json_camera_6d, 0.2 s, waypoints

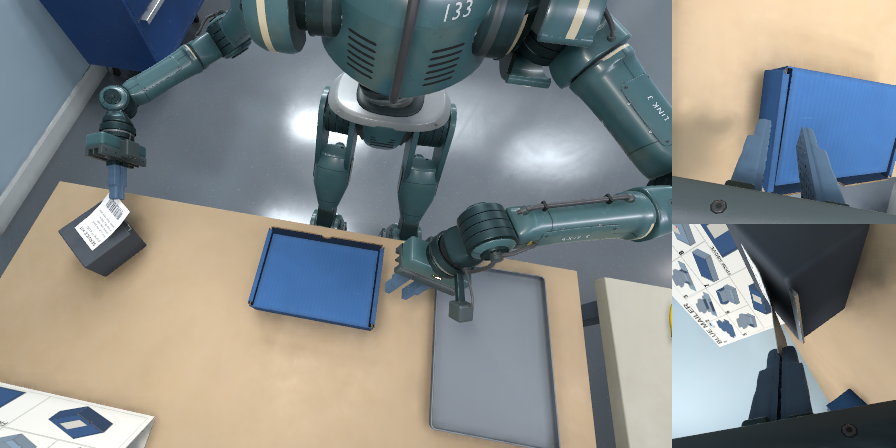R -478 -65 739, 5 99 -11, 29 9 95, 0. L 113 116 604, -41 51 76, -90 -38 -23, 24. Base. Camera 757, 1 -41 -91
{"right": {"position": [-0.478, -0.065, 0.739], "rotation": [-0.955, 0.084, 0.283, 0.290, 0.091, 0.953], "gripper": 0.000}, "left": {"position": [0.113, 0.116, 0.604], "rotation": [-0.171, 0.771, -0.613, -0.897, -0.379, -0.227], "gripper": 0.024}, "base": [0.000, 0.000, 0.000]}

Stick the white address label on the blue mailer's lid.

{"right": {"position": [-0.477, -0.077, 0.720], "rotation": [-0.955, 0.085, 0.284, 0.291, 0.090, 0.952], "gripper": 0.000}, "left": {"position": [0.113, 0.116, 0.604], "rotation": [-0.171, 0.771, -0.613, -0.897, -0.379, -0.227], "gripper": 0.024}, "base": [0.000, 0.000, 0.000]}
